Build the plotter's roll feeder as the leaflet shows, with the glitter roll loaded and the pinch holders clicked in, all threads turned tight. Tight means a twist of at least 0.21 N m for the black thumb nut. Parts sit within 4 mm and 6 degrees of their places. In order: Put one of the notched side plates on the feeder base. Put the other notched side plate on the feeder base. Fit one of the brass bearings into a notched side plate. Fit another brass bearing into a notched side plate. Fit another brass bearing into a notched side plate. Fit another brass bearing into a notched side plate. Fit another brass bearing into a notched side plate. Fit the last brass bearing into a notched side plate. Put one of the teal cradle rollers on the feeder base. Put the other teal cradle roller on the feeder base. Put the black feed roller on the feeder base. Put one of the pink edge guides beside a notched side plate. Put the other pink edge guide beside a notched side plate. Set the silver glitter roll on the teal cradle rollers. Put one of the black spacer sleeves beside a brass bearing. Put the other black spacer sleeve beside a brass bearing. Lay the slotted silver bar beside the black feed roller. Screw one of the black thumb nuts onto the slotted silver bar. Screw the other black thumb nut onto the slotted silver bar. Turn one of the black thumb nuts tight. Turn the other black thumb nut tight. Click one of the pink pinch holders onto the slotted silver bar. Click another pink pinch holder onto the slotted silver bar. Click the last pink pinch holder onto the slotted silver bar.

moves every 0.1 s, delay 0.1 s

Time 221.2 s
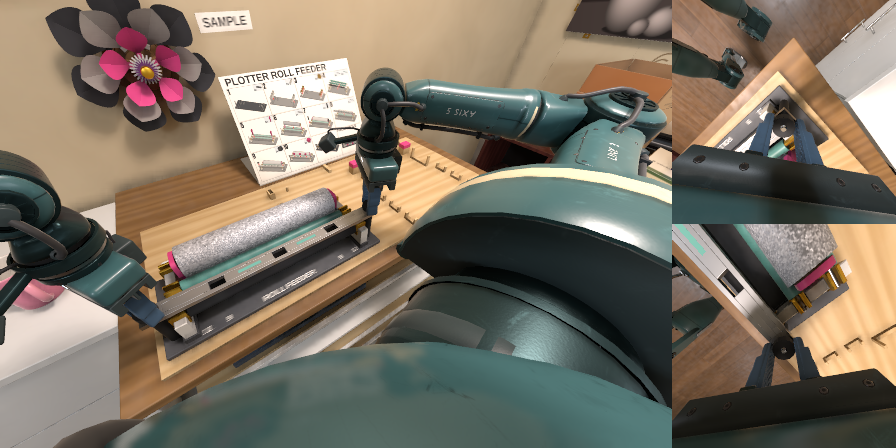C545 R518584347500600501487499599028e591536331 L433585288500600499408501540028e389531228 E455545

R500500500500500500500
R500500500500500500510 L499500501500499500510
R500500500500500500509 L499500501500499500509
L500500500500500500500
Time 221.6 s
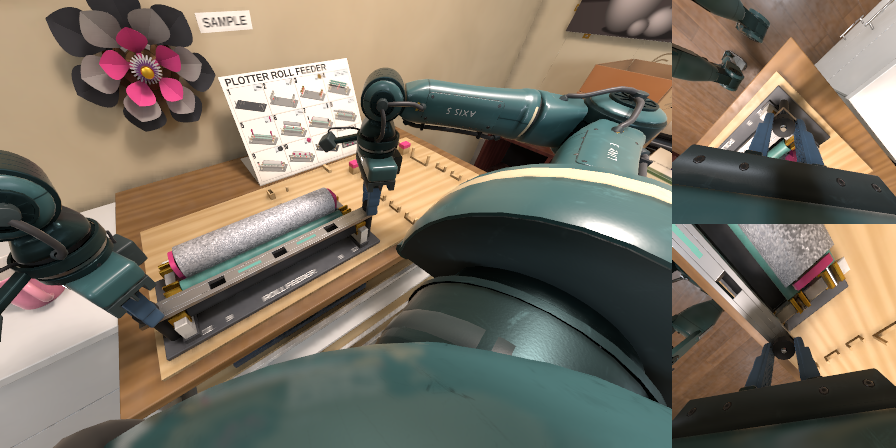C545 R518584347500600501487499599037e591536331 L433585289500600499408500540037e389531228 E455545

hold
R500500500500497500500 L500500500500497500500
R499500500500481500500 L500500500500481500500
R499500500500464500500 L500500500500463500500
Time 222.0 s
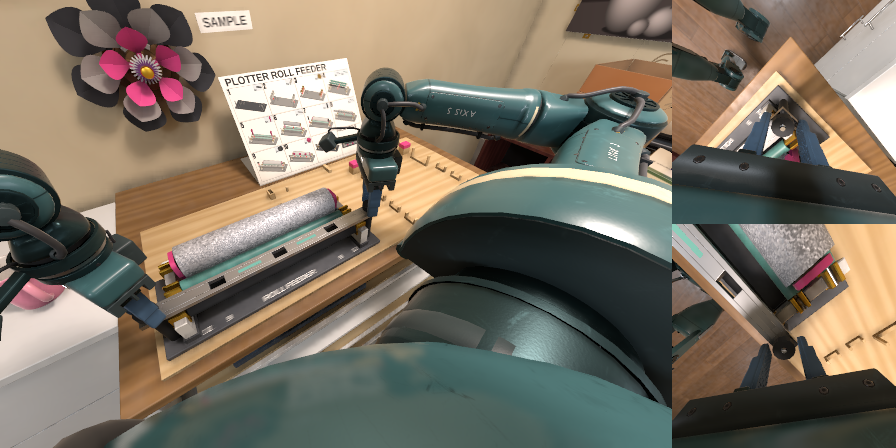C545 R518584347500600501485499599037e591536331 L433585289500600499408500538037e389531228 E455545

R500500500500451500500 L501500500500450500500
R500500500500445500500 L501500500500445500500
R500500500500443500500 L500500500500443500500
R500500501500443500500 L500500500500442500500
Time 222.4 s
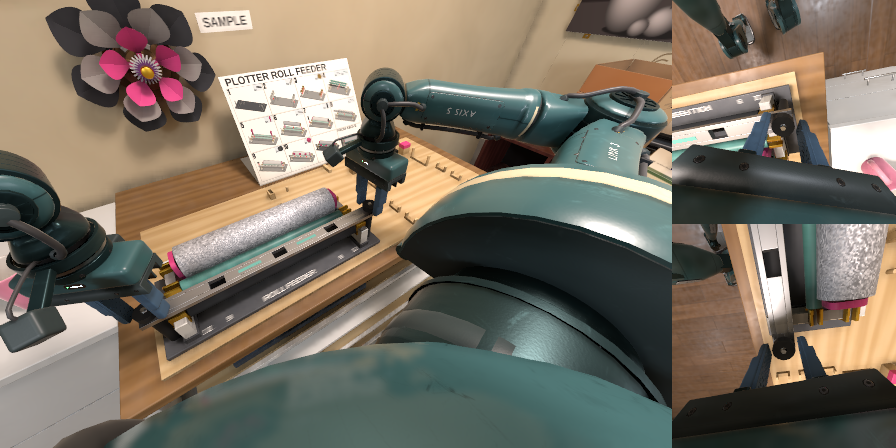C545 R518584347500600501422499562037e591536331 L433585289500600500407500464037e389530227 E455545

R500500501500442500500 L500500500500442500500e501493500
R499500500500442500500 L501500500500442500500
R499500500500443500500 L501500500500442500500
R499500500500443500500 L500500500500442500500
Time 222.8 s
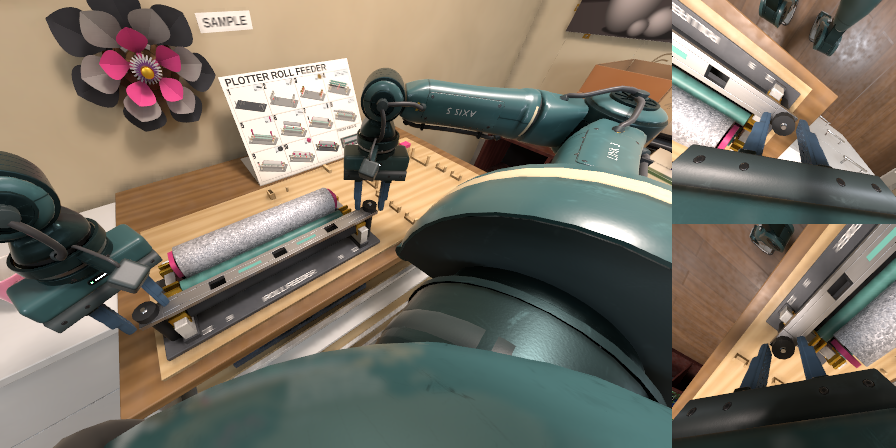C545 R518584347499600501400499492037e591536331 L433585289500600500457500410037e389528227 E455545

R500500500500443500500 L500500501501443500500
R500500499500442501500 L500500501501442500500
R500500499500442501500 L500500500500442500500
R500500500501443500500 L500500500500442500500e502492501
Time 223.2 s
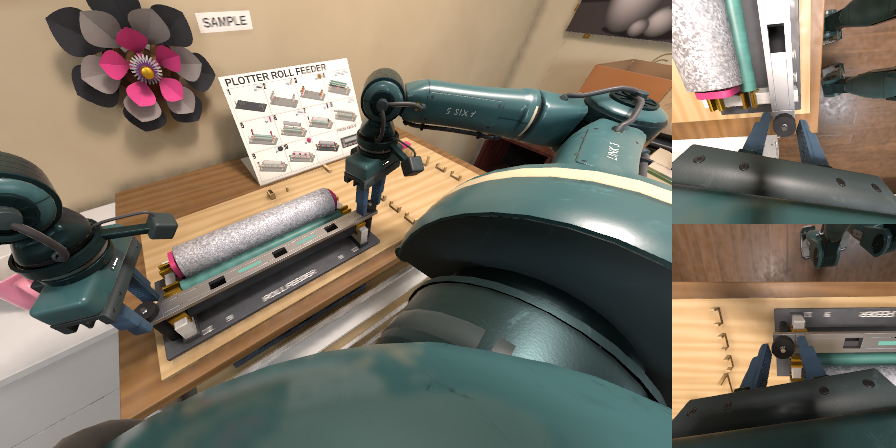C545 R518584347499600500440500420037e592535331 L433585289499600501539501408037e389527227 E455545

R500500500501443500500 L500500500500442500500
R500500500500442500500 L500499500500443500500
R500500499500442500500 L500500500500447500500
R500500499500442500500 L499500501500454500500
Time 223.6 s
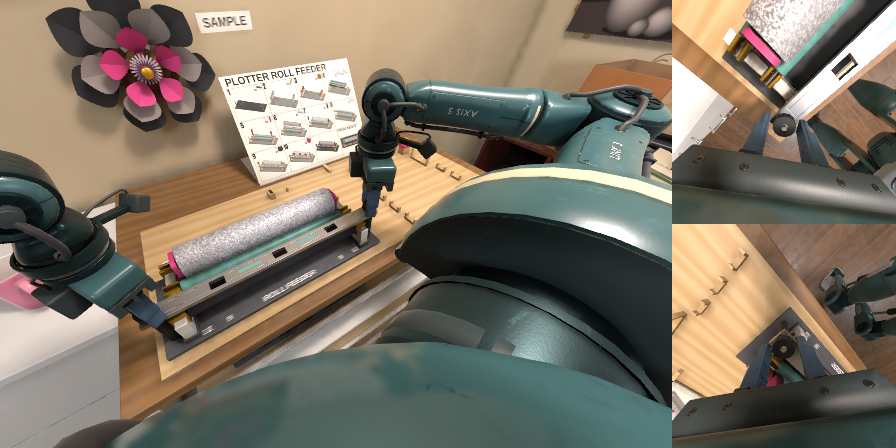C545 R518584347498600501520501402037e592535330 L433585289499600500595501468037e390524228 E455545

R500500500500443500500 L499500500500472500500
R500500500500443500500 L500500500
R500500500500443500500
R501500500501442500500
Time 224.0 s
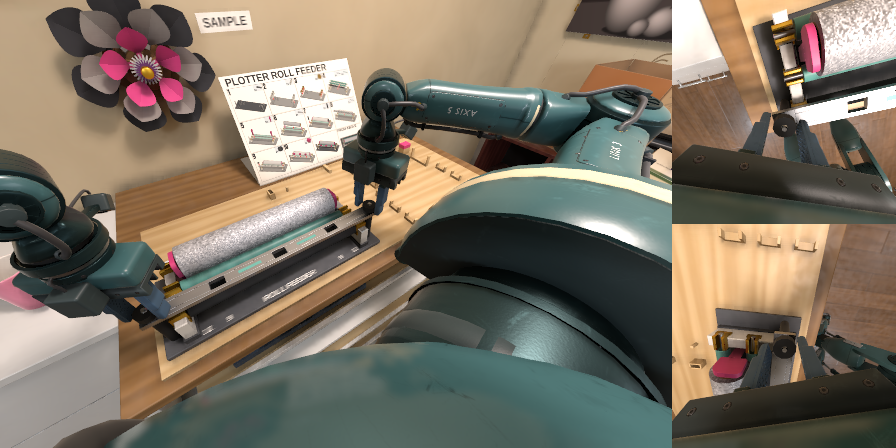C545 R518584347498600500586501449037e592535330 L433585289499600500599501512037e390523228 E455545

R501500500501443500500
R500500500500443499500
R500500500500442499500
R500500500500443500500
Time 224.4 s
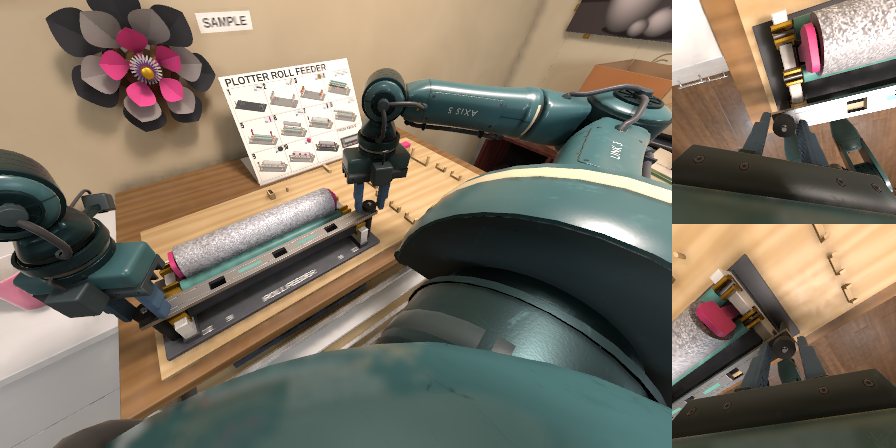C545 R518584347499600500595501531037e591535331 L433585289499600500599501512037e390523228 E455545

R501500500500447500500e501502500
R501500500500455500463 L500500500500500500463e501497500
R500500500500472500500
hold
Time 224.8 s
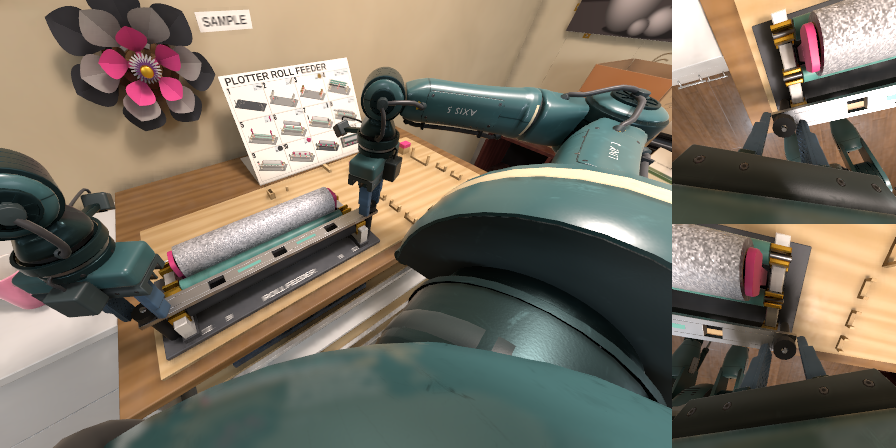C545 R518583347500600500547500588035e591535331 L433585289499600500599501512037e390522228 E455545

hold
R499500499500503500500
R499500499500519500500
R499500499500537500500
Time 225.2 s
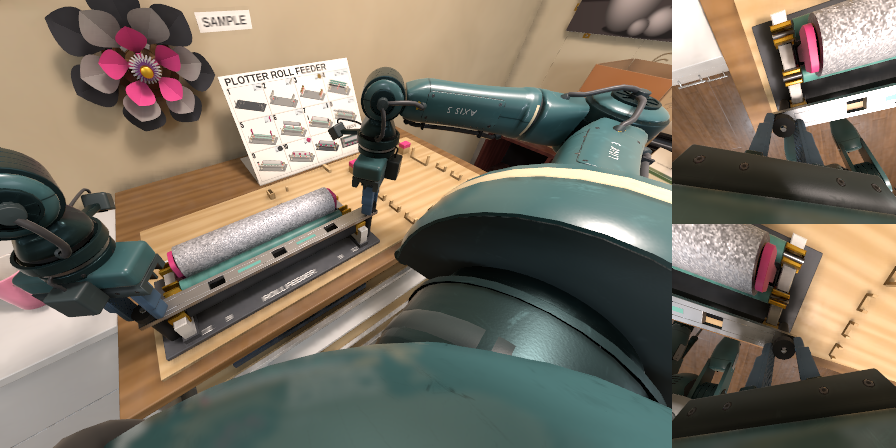C545 R518584347500600500542500591028e591535331 L433585289499600500599501512028e390522228 E455545

R499500499500550500500
R499500499500556500500
R499500499500558500500
R499500499500559500500
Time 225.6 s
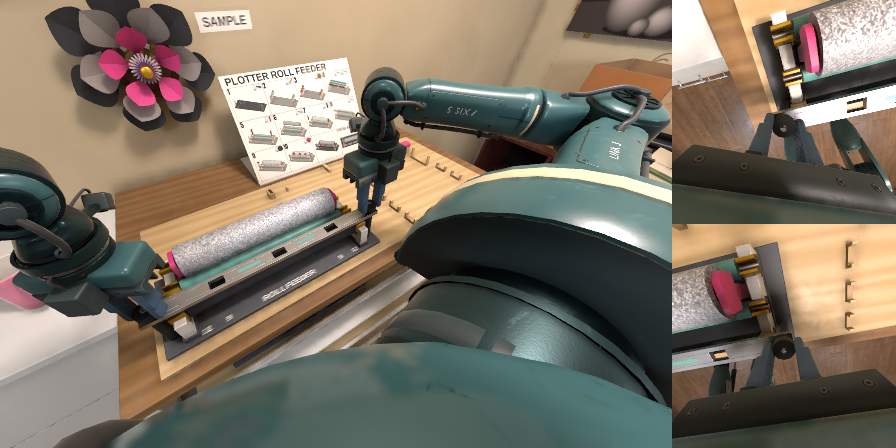C545 R518584347499600500587500549028e591535330 L433585289499600500599501511028e390522228 E455545

R499500499500559500500
R499500500500559501500 L499500499500503500500
R499500500500559501500 L499500499500518500500
R499500500500559501500 L499500499500535500500
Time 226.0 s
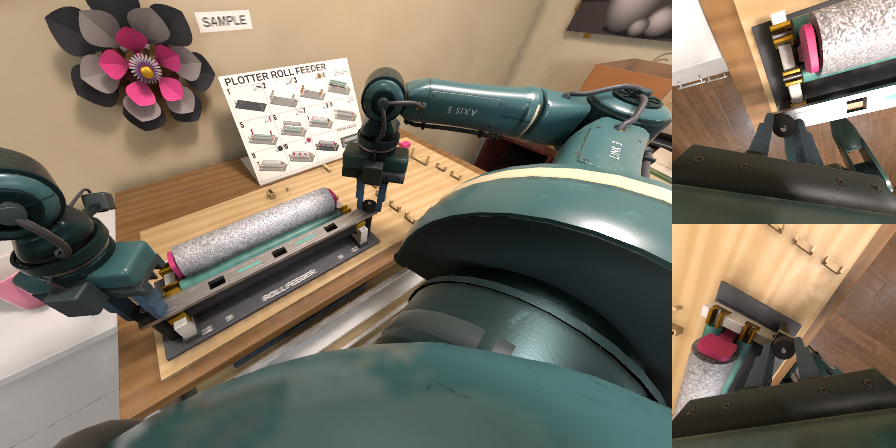C545 R518584347499600500595501467028e591535330 L433585289499600500599501510028e390522228 E455545

R499500500500557501500e500503500 L499500499500547500500e498504499
R499500500500557501500 L499500499500552500500
R499500500500558501500 L499500499500555500500
R499500500500558500500 L499500499500556500500
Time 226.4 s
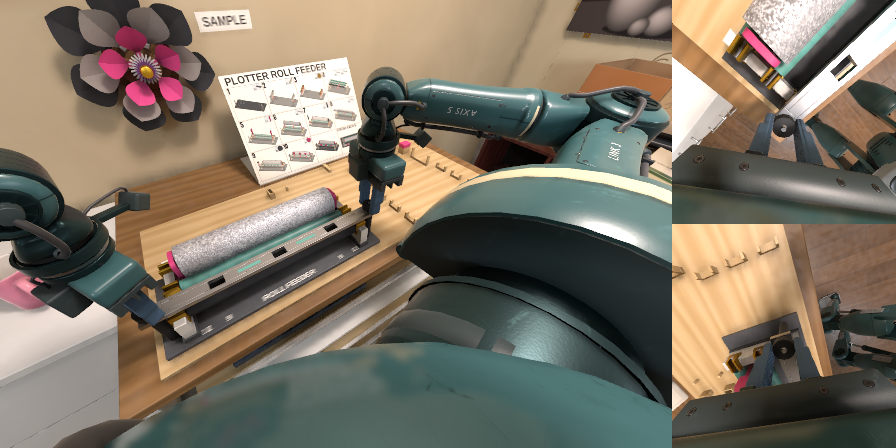C545 R518583347499600500527501404028e591535330 L433585289499600501581501442028e389525227 E455545

R499500500500557500500 L499500499500556500500
R499500500500558500500 L498500499500556500500
R499500500500558500500 L498500500500555500500e499502499
R499500500500557500500 L498500500500555500500
